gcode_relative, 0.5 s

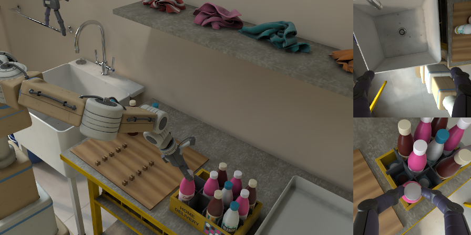R 433 -606 203, 44 -26 -86, -51 -86 0, 22, tips 0 -19 145, 0 20 146. L 454 279 454, 0 0 -100, 0 -100 0, 126, tips 0 75 146, 0 -74 147. Base. Camera -252 -1133 1051, 61 54 -58, 70 -71 7

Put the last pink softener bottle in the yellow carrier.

T1 G91 G1 X-0.2 Y0.0 Z-11.9 A0.0 B0.0 C0.0 S28.9
T1 M100 (thumb) 0.0 -25.0 9.2
T1 M100 (index) 0.0 34.6 15.1
T2 G91 G1 X-0.4 Y0.5 Z-0.1
